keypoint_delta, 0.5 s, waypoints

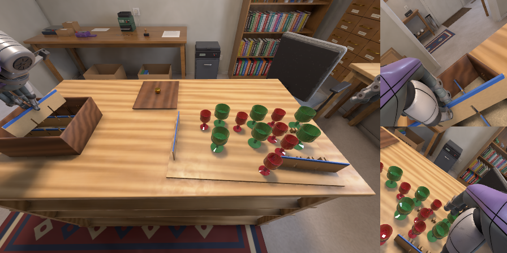R 340 167 169, 0 100 0, 0 0 100, 96, tips 15 -12 123, 21 106 124, 4 106 125, -13 107 122. L -544 309 372, -7 100 1, 99 7 -10, 0, tips 15 -39 124, 25 -52 126, 7 -53 126, -10 -38 61. Base. Head 0 48. Camera 457, 0 74 67, 100 0 0

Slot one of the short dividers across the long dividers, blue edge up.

R500500500 L500517502501500501501500492t501490497i498505498m499505498r500500500 B500500500
